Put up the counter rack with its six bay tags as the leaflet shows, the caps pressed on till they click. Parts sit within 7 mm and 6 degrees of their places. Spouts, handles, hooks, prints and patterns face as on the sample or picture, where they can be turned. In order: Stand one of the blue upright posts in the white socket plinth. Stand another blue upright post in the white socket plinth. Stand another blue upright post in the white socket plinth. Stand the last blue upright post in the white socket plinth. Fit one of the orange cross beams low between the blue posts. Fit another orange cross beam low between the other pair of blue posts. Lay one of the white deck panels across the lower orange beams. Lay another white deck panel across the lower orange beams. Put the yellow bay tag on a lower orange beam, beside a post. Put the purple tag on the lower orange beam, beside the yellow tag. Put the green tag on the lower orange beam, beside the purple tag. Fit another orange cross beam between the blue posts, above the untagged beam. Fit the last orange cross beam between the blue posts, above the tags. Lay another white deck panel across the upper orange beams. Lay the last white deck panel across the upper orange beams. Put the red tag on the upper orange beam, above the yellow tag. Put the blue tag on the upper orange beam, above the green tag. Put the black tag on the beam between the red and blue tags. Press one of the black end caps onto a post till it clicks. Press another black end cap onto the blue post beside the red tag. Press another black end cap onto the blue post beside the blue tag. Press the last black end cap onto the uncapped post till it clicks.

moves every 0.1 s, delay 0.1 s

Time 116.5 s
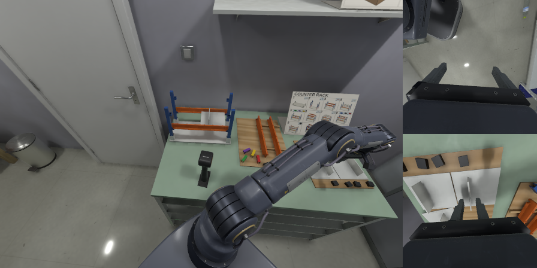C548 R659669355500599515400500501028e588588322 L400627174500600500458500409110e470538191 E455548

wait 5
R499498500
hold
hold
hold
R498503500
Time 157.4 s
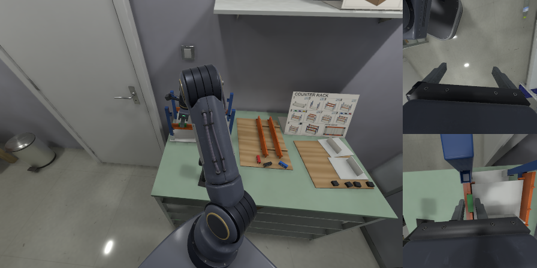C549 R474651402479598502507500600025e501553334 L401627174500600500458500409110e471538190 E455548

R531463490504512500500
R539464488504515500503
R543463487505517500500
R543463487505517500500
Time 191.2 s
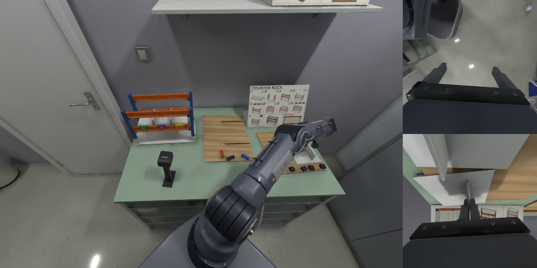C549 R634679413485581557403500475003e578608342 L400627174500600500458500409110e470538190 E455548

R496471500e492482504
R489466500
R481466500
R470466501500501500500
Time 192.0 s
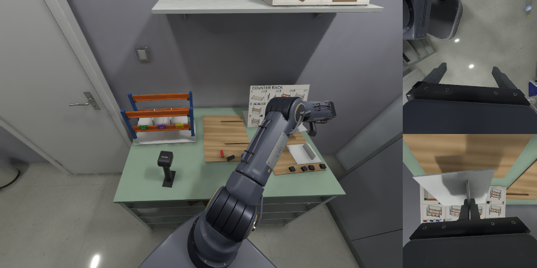C549 R613653414486580558403500477003e558575345 L400627174500600500458500409110e470538190 E455548

R452471501499501500500
R453471501499502500500
R452470502
R452470501500501500500e471468480
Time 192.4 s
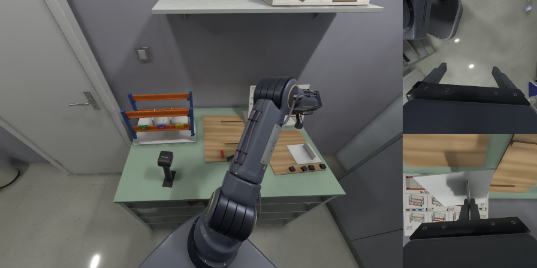C549 R595642414488581558402500480003e544558338 L401627174500600500458500409110e470538190 E455548

R453471501500501500500
R452471502500502500500
R452471502
R452471502500501500500
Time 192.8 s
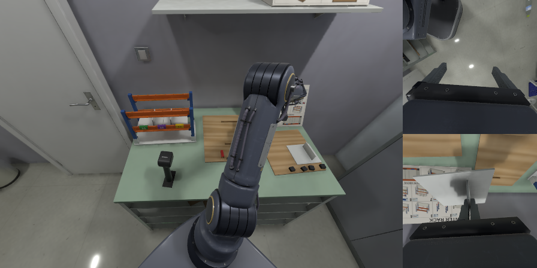C549 R575631415489581558402500482003e535547327 L401628174500600500458500409110e470538190 E455548

R453472501500501500500
R451474501501502500500
R450477502
R448480502500501500500
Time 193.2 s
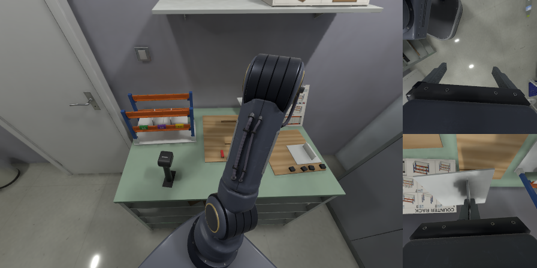C548 R555620416491580559401500484003e532540315 L401628174500600500458500409110e470538190 E455548

R448483502500501500500
R447487502500502500500
R447491502
R447494502500502501500
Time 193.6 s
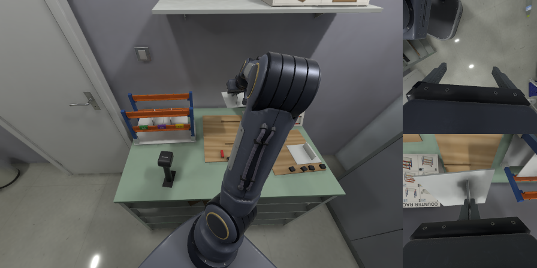C548 R533614417492581559401501486003e531538310 L401628174500600500458500409110e470538191 E455548

R446497502
R444498502500501500500e473499504
R446499502500502500500
R444499501
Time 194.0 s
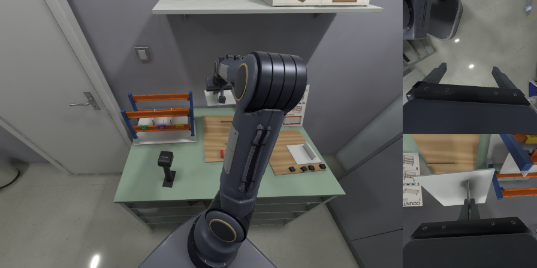C548 R510613418493581559401500488003e521538311 L401628174500600500458500409110e471538190 E455548

R446499501501502500500
R444499502
R445499502500501500500
R444499502500501500500
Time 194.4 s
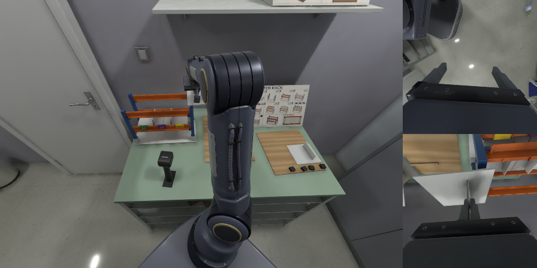C548 R487613419494580559400500491003e505539313 L401628174500600500458500409110e471538190 E455548

R446499502500502500500
R447499501
R453499501500501500500
R464499501
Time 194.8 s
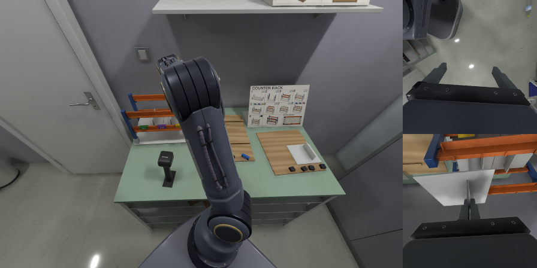C548 R464613420496581559400500493003e490545314 L401628174500600500458500409110e471538190 E455548

R478499501
R491499500
hold
hold
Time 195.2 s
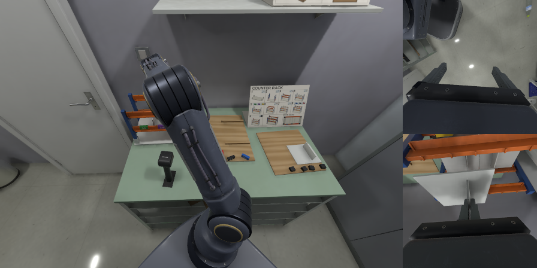C548 R456613420496581559400500493003e486547315 L401628174500600500458500409110e471538190 E455548

hold
R501499499500501500500
hold
hold
hold
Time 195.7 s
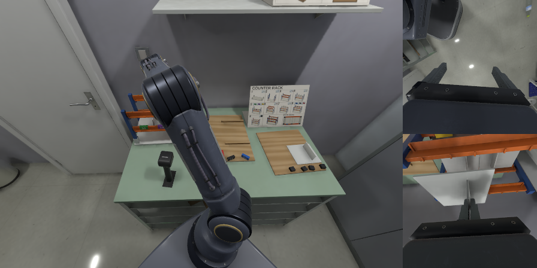C548 R456613420497581559400500494003e486547315 L401628174500600500458500409110e471538190 E455548

hold
hold
R503499500
hold
R502499499
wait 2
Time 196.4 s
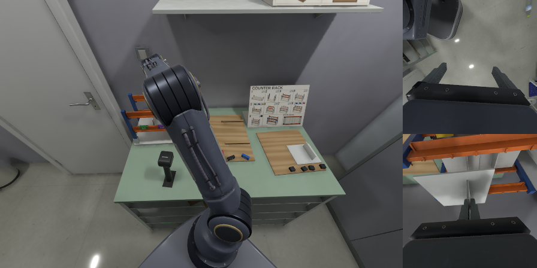C548 R456613420497581559400500494003e486546315 L401628174500600500458500409110e471538190 E455548

R501502499
R502506499
R502512499
R502515499
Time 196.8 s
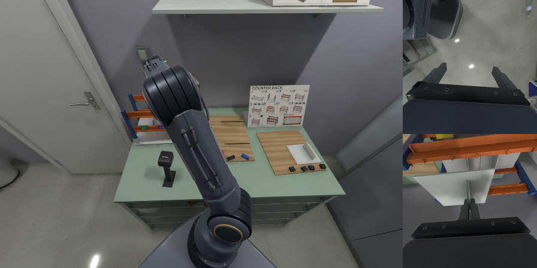C548 R457616420497581559400500494003e486547315 L401628174500600500458500409110e471538190 E455548

R502516499
R502515499
R501513500
R500513499
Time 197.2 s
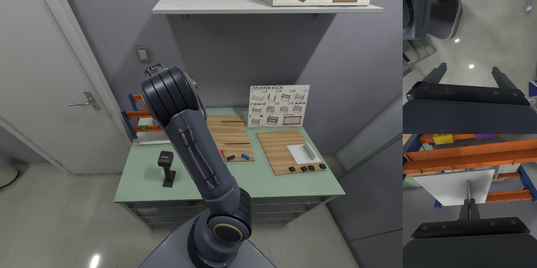C548 R457623420497581559400500494003e484548316 L401628174500600500458500409110e471538190 E455548

R500512499
R501510499
R501507499
R501504499
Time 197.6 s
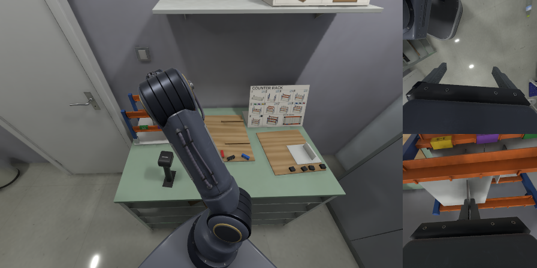C549 R457627420497581559400500494003e483549317 L401628174500600500458500409110e471538190 E455548

hold
R501501500
hold
hold
hold
R501501500500500500523
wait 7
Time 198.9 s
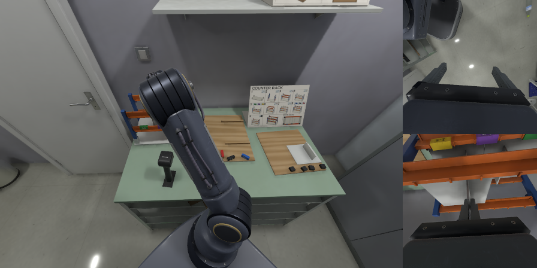C548 R457627420496581559400500494007e483549318 L401628174500600500458500409110e471538191 E455548

hold
hold
R501496498
R501490497
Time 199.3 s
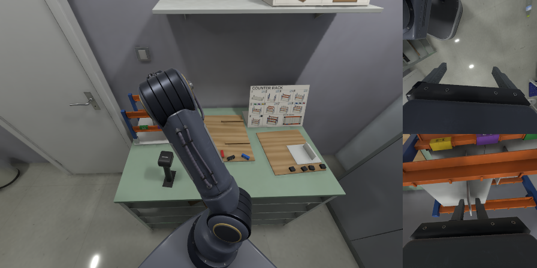C549 R457627420496581559400500494026e483549317 L401628174500600500458500409110e471538190 E455548

R502481495
R504471492
R510464491
R520460491499500500500
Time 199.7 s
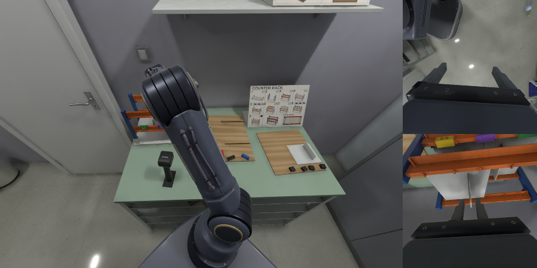C548 R459617417496581559400500494026e488545313 L401628174500600500458500409110e471538190 E455548

R529466492498500500500
R536475491497500500500
R542489490497499500500
R548501489e533490491
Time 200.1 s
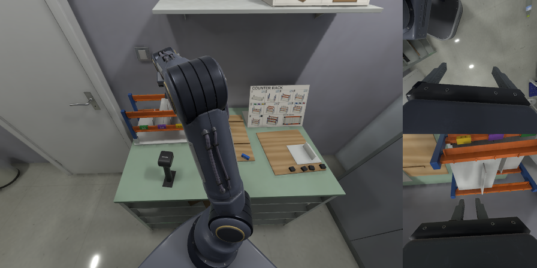C548 R473606414496583556400500493026e501539309 L401628174500600500458500409110e471538191 E455548

R553511488498500500500e534492492
R554516487497500499500
R553517488497500499500
R554518488497500500500
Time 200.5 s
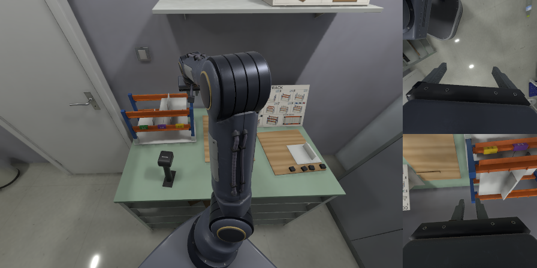C548 R495612409496585553400500493026e516536306 L401627174500600500458500409110e471538191 E455548

R553518488498500500500
R553517487498500500500
R554517487497499499500
R555518487497500499500
